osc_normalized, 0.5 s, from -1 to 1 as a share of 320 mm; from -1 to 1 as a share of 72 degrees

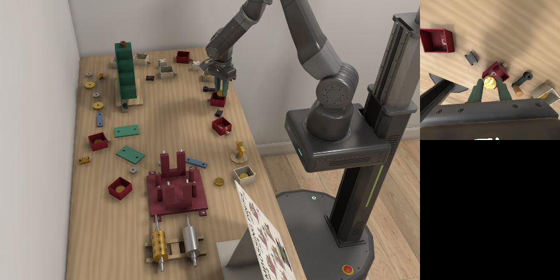R 378 -302 69, 0 0 -100, 50 -86 0, 30. Base. Camera 703 1091 1097, -15 -73 -67, -98 18 2

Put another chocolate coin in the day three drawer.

[0.019, -0.031, -0.026, 0.000, 0.000, 0.000, 0.50, 0.000, 0.000, 0.000]
